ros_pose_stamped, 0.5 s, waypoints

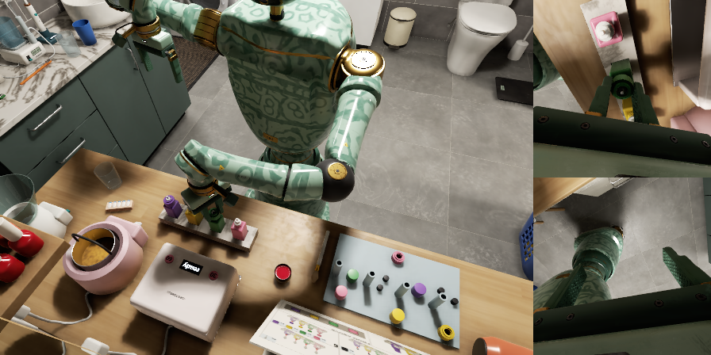R 289 -281 284, 0 0 -100, 0 -100 0, 110. L 519 53 102, 1 0 -100, 96 -29 1, 29. Base. Camera 792 431 805, -50 -36 -79, -54 84 -4
right_pose: {position: {x: 0.2886, y: -0.2814, z: 0.2843}, orientation: {x: -1.000, y: 0.000, z: 0.000, w: 0.000}}
right_gripper: {position: 0.1100}
left_pose: {position: {x: 0.5187, y: 0.0532, z: 0.1018}, orientation: {x: 0.804, y: 0.594, z: 0.003, w: 0.003}}
left_gripper: {position: 0.0290}
base: {forward: 0.0000, left: 0.0000, turn_left: 0.000}

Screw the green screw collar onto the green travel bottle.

right_pose: {position: {x: 0.2888, y: -0.2811, z: 0.2842}, orientation: {x: -1.000, y: 0.000, z: 0.000, w: 0.000}}
left_pose: {position: {x: 0.5179, y: 0.0537, z: 0.0990}, orientation: {x: 0.999, y: 0.040, z: 0.001, w: -0.003}}
left_gripper: {position: 0.0000}
base: {forward: 0.0002, left: -0.0001, turn_left: 0.000}
